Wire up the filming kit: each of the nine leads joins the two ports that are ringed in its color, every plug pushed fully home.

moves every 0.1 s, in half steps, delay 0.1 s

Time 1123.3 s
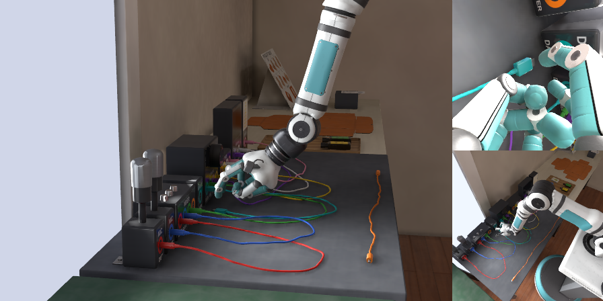C512 R504613662432572513496478597033t500517620i533489647m520528647r517487598l523508576e585473656

R504510497500512500500
R505518493500518498500
R505522493498522498500
R505524493498520498500
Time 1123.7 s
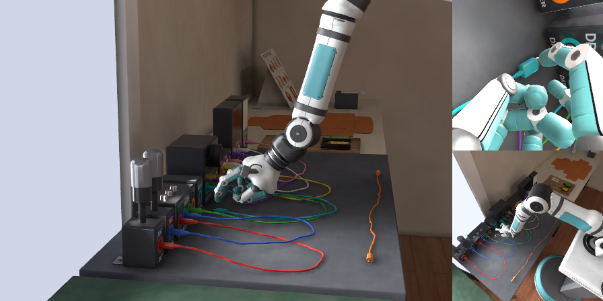C512 R505617661434573520505479598033t500518620i533489647m521528647r517487598l523508576e584476653

R506524497500516500500
R504524499
R502522502500502500500
R502512502
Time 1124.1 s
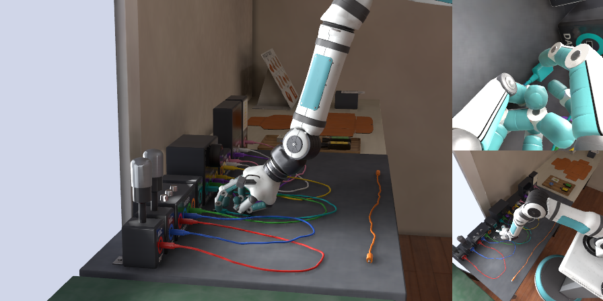C512 R505623661437573525514479597033t500518620i533489647m521528647r517487598l523508576e583482649

hold
hold
Ri490503500m494492500
Ri488504500m493490500
hold
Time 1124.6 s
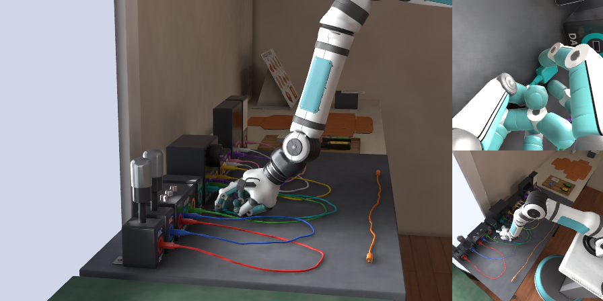C512 R505624661437573525514479597031t500518620i529491647m518525647r517487598l523508576e583483649

Ri491503499m495493499
Ri487505496m493490497
Ri484506494m491487496
Ri482507492m491485494
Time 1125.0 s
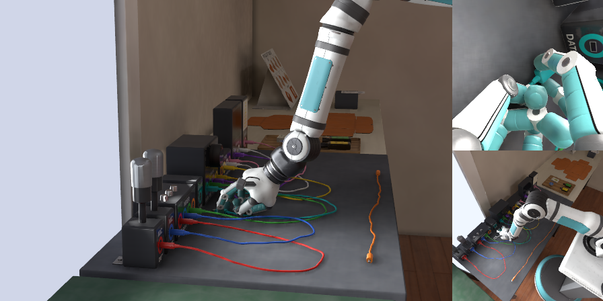C512 R505623661436573525514479597028t500519619i524492648m514521648r517487598l523508576e583482649

Ri482508491m492483492
Ri484509490m493482490
Ri486511491m496482491
Ri489512491m499482491
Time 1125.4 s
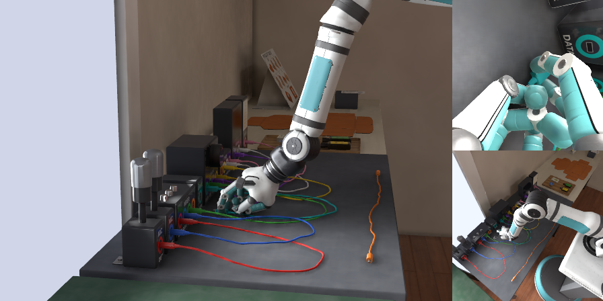C512 R504622661436572526515479597026t500519619i519491647m511520647r517487598l523508576e583482649

Ri491514492m502482492
Ri493515492m504482492
R506504501i493517493m505481492
R506498501
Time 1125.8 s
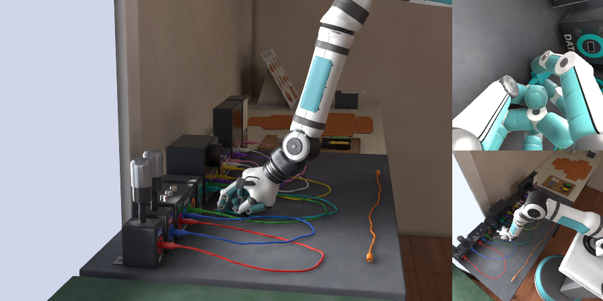C512 R505623661436572526515479597027t500519619i522492646m513520647r517487598l523508576e583483649

R504494501
R502488502
R502482502
R502480502
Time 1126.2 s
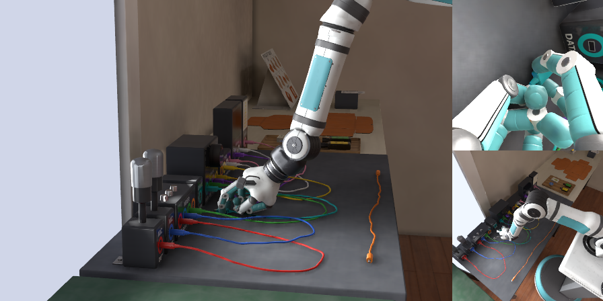C512 R505621661437573525514479597027t500518619i522492646m514519646r517487598l523508576e583480649

hold
R502494502
hold
hold
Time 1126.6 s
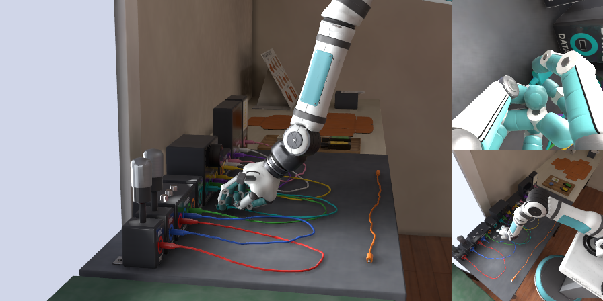C512 R505620661437573525514479597027t500519619i522492646m514519646r517487598l523508576e584479650

R499492504500494502500
R495484507501488506500
R492480510501482508500
R490478510501480508500
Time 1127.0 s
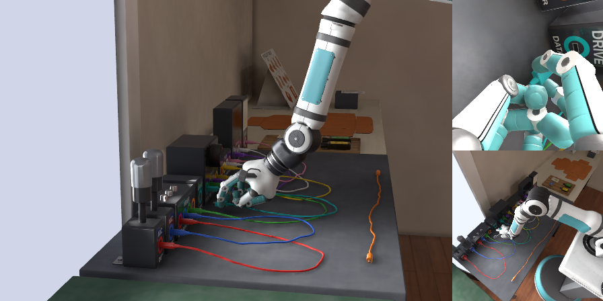C512 R504617662432571521507478597027t500519618i522492646m514519646r517487598l523508576e584478652

R484482511501482506500
R479486510501486504500
R487492507
R496496503
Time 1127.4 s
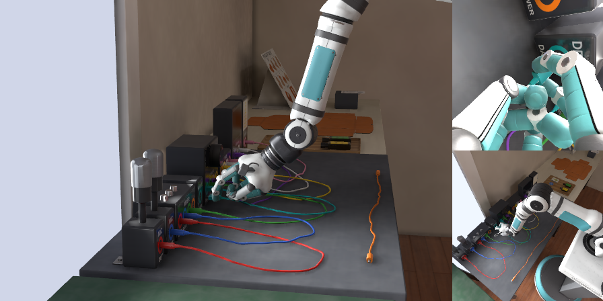C512 R500614663429569514498478597027t500519619i522492646m514519646r517487598l523508576e584477656

hold
hold
R496498503
R491500504
R491500504
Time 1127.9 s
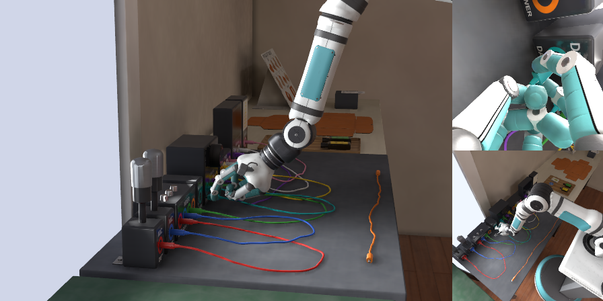C512 R499614663429569514498478597027t500519618i522492646m514519646r517487598l523508576e584478656

R494498503
R496496503
R496498503
R496498503
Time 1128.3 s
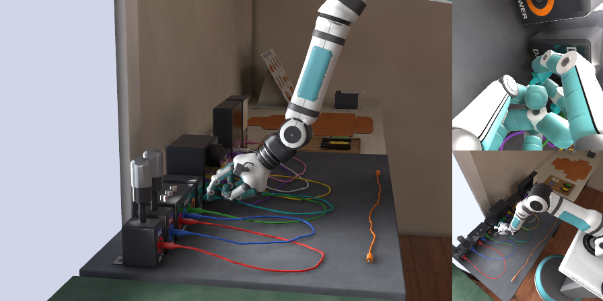C512 R497614664429569514498478597027t500519619i522492646m514519646r517487598l523508576e583478656

R496498503
R494496501500500502500
R494496501
R494496503500500502500
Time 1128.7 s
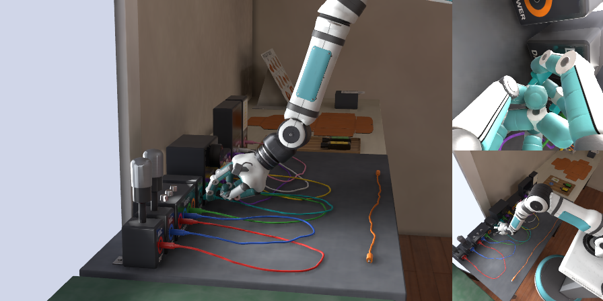C512 R497614664428568514498478597026t500519618i521491646m513519646r517487598l523508576e583478656

R493498505
R493498503500500502500
R492496501501500504500
R492496501
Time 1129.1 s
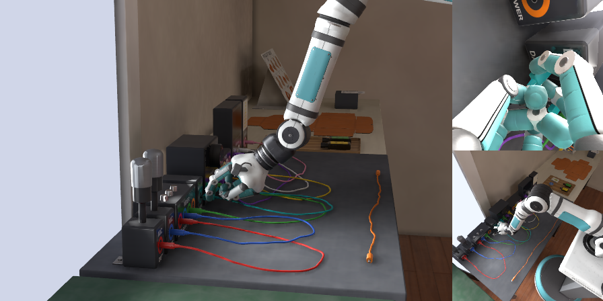C512 R496614664428567515498477597026t500519618i519491645m512519645r517487598l523508576e583479656

R490496502
hold
R493494503
hold
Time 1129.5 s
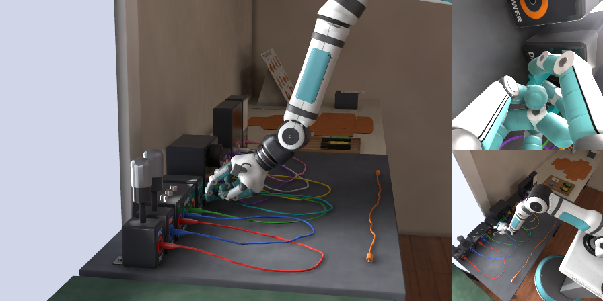C512 R496614664427567515499477597025t500519619i518490644m510518645r517487598l523508576e583479656

hold
R492496501496502503500
R492494500495502505500
R490494502495502505500
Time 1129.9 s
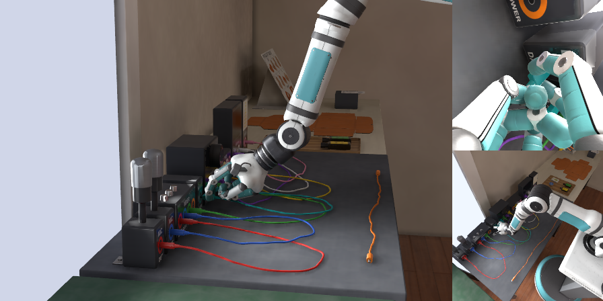C512 R495614664426566514500478598025t500519618i517490644m510518644r517487598l523508576e583480656

R488496502
R488494502498502502500
R486494503501502504500
R488494502
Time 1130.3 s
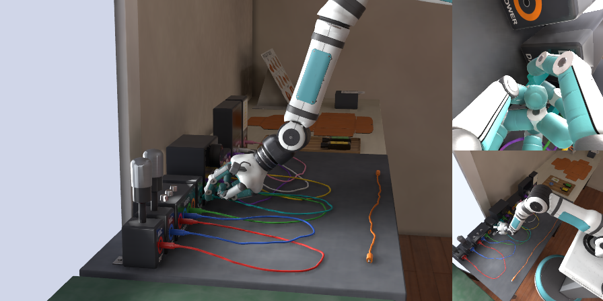C512 R495614664426565514501480598025t500519619i516490644m509518644r517487598l523508576e583480656

hold
hold
hold
R488496502
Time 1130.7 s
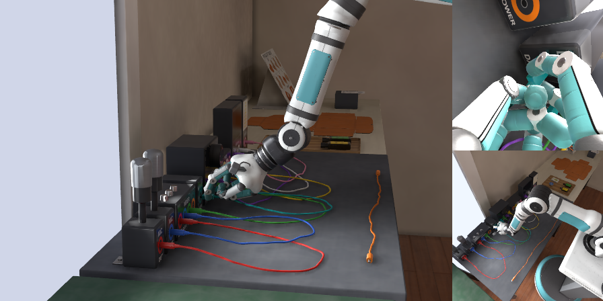C512 R495614664425565515502480598024t500519618i516490643m508518644r517487598l523508576e583480656

R488494500500502500500
R488494500
R486494503498502502500
hold
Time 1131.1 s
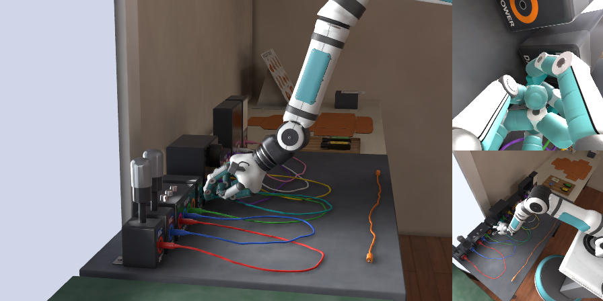C512 R494614664425565516503480598024t500519618i515490643m507518643r517487598l523508576e583480656

hold
R488496502
hold
R490496502500500500500
R493498503502500498500
R498498502
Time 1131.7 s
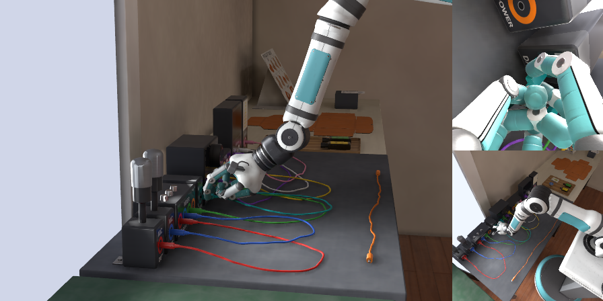C512 R494614664426565516504480598024t500519619i515490643m507518643r517487598l523508576e583480656

R500498502499500496500
R502500502
R502498502500498498500
hold
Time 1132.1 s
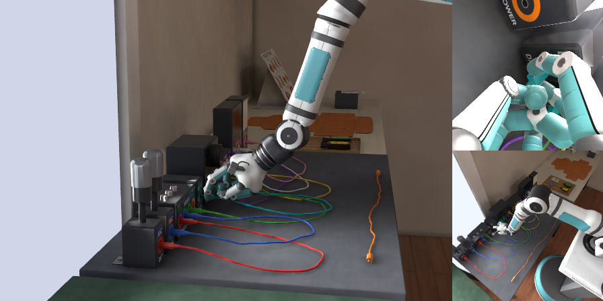C512 R495614663427567516503480598025t500519618i517490644m509518644r517487598l523508576e583479656

hold
hold
Ri510497499m506509499
R498496502500500500500m506508499
Ri510497499m506508499
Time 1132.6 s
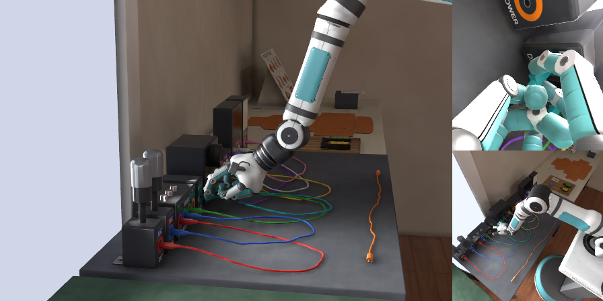C512 R495614663427567516502480598029t500519618i523489643m513523643r517487598l523508576e583479656

Ri512496500m506508500
Ri505500502m503502502
Ri501502503m502499503
Ri498504502m500497502
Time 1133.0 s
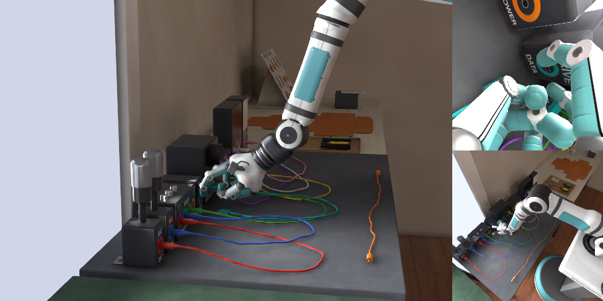C512 R495614664427567516502480598034t500519618i532487645m518528645r517487597l523508576e583479656

hold
Ri498502501m500498501
hold
hold
R512498500502500498500
